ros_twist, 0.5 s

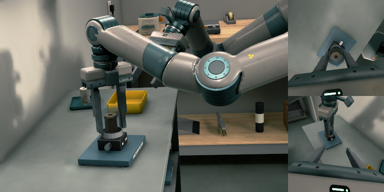R 647 -100 162, 57 46 -68, 62 -78 -1, 90. L 747 51 81, 0 0 -100, -91 -42 0, 56. Camera 675 1282 520, -2 -96 -28, -100 4 -7

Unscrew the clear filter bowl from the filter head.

right_twist: {linear: {x: 0.000, y: 0.000, z: 0.000}, angular: {x: 0.00, y: 0.00, z: 0.00}}
right_gripper: {position: 0.090}
left_twist: {linear: {x: 0.000, y: 0.001, z: 0.000}, angular: {x: 0.00, y: 0.00, z: 0.01}}
left_gripper: {position: 0.069}
